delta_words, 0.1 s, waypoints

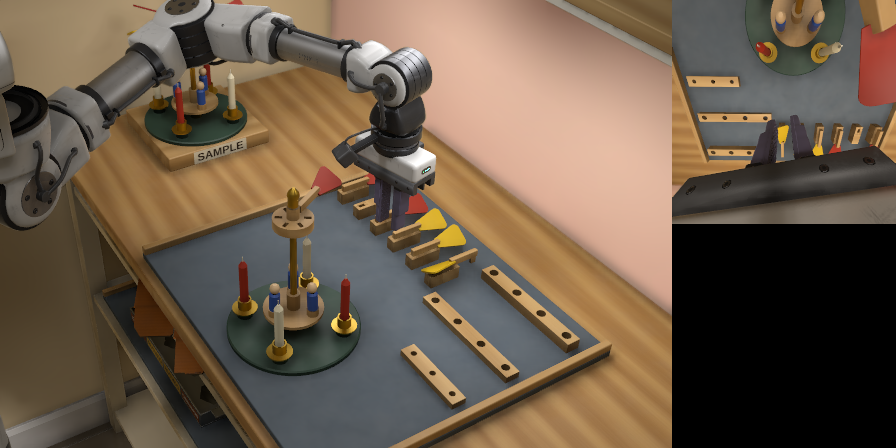R 96 799 1078, 0 100 -1, -71 1 70, 19. Base. Camera 973, 1 60 80, 100 -2 0

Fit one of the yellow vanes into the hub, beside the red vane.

R right 40 down 40 away 50 cw 8 tipright 1 open 1 B500500500
